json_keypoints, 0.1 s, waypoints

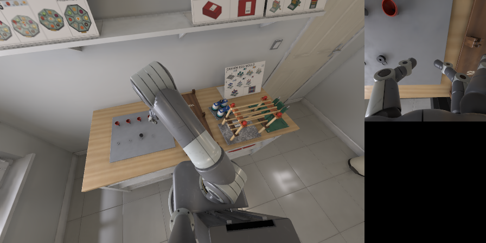R 542 284 117, 0 0 -100, 10 -99 0, 42, tips 0 -33 176, 30 125 157, 0 32 178, -30 125 157. Base. Head -5 57. Camera 10 151 923, 54 -4 -84, -8 -100 0
{"arm": {"points": [542.3, 284.3, 237.2, 539.3, 314.7, 117.1, 545.6, 253.3, 117.2], "thumb": [0.0, -33.5, 176.2], "index": [30.3, 125.0, 156.7], "middle": [0.0, 31.6, 178.4], "ring": [-30.3, 124.7, 156.9]}, "base": [0.0, 0.0, 0.000], "head": [-0.081, 0.997]}

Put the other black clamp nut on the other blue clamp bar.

{"arm": {"points": [533.1, 310.5, 235.9, 528.6, 341.3, 116.0, 538.2, 280.8, 115.8], "thumb": [0.0, -33.4, 176.3], "index": [30.3, 125.3, 156.9], "middle": [0.0, 31.5, 178.5], "ring": [-30.3, 124.8, 157.2]}, "base": [0.2, 0.0, -0.001], "head": [-0.066, 0.988]}
